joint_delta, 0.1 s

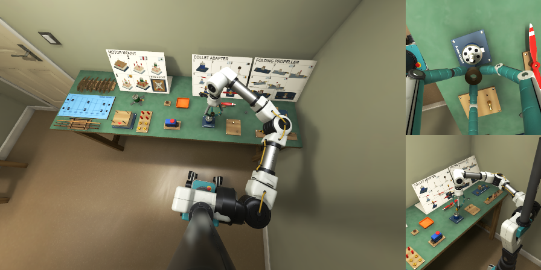R joints 97 18 -79 78 -90 102 -78, 565 23 133, 0 0 -100, 74 -67 0, 25, tips 0 -19 199, 16 10 199, -16 10 199. Torso joints 304. Base. Camera 97 5 943, 35 7 -93, 17 -98 0

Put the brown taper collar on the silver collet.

R500472497481495492457485t500511496i485491494m515491494 B500500500
